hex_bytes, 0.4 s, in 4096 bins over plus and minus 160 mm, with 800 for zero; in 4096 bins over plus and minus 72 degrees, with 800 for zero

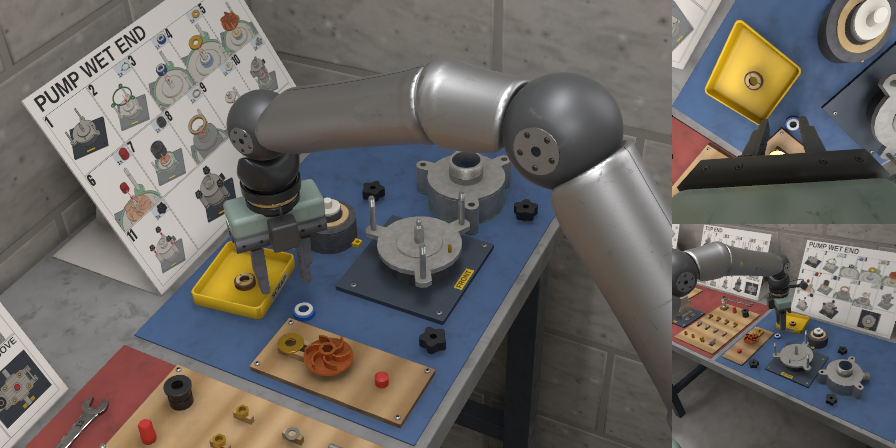R -126 799 899, 0 100 0, 95 0 32, 42. Camera 1714, -5 62 78, 100 8 0

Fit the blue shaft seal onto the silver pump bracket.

72D89A8E38027FC9D69E0
